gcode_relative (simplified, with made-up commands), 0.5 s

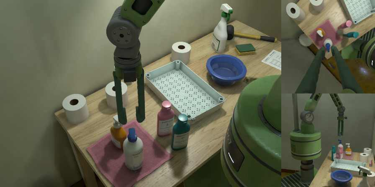R 509 -80 287, 0 0 -100, -99 -13 0, 30. Camera 469 472 942, 1 -70 -71, -100 1 -2

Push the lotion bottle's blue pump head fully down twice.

G91 G1 X-0.6 Y0.2 Z20.6 A0.0 B0.0 C0.0 S60.1
